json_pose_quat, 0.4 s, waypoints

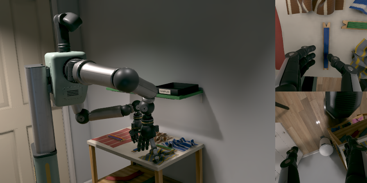R 349 -369 148, 0 0 -100, 0 100 0, 126, tips 0 -75 145, 23 74 147, 0 74 147, -23 74 147. L 484 62 50, 0 0 -100, 31 -95 0, 31, tips 0 25 145, 23 -24 146, 0 -24 146, -23 -24 147. Base. Camera -218 -1583 701, 39 90 -18, 91 -41 -6
{"right": {"position": [0.349, -0.369, 0.148], "rotation": [0.001, 0.000, -1.000, -0.001], "gripper": 0.126, "thumb": [0.000, -0.075, 0.145], "index": [0.023, 0.074, 0.147], "middle": [0.000, 0.074, 0.147], "ring": [-0.023, 0.074, 0.147]}, "left": {"position": [0.484, 0.062, 0.050], "rotation": [0.002, -0.987, -0.159, -0.001], "gripper": 0.031, "thumb": [0.000, 0.025, 0.145], "index": [0.023, -0.024, 0.146], "middle": [0.000, -0.024, 0.146], "ring": [-0.023, -0.024, 0.147]}, "base": [0.000, 0.000, 0.000]}

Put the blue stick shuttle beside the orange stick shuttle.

{"right": {"position": [0.348, -0.368, 0.148], "rotation": [0.000, 0.000, -1.000, 0.000]}, "left": {"position": [0.490, 0.044, 0.041], "rotation": [0.001, -0.979, -0.205, 0.000]}}
